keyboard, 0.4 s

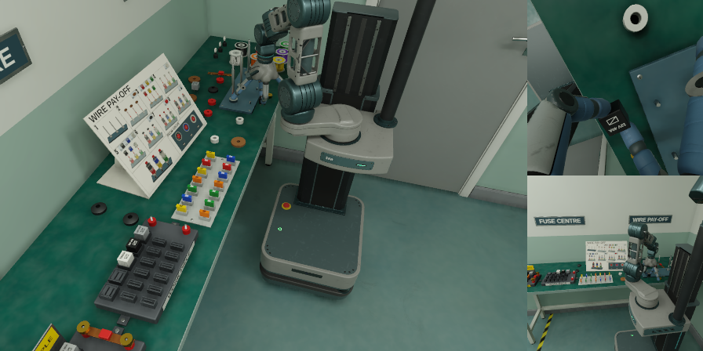R 35 798 1260, -1 100 1, -15 -1 99, 23, tips 0 -20 155, 115 0 146, 0 22 157, -114 0 146. Base. Camera 869, 3 70 71, 100 -5 0

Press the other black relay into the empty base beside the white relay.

> a52 r11 s93 q15 x15 thumb 0 0 1 index -8 0 6 ring 8 0 5
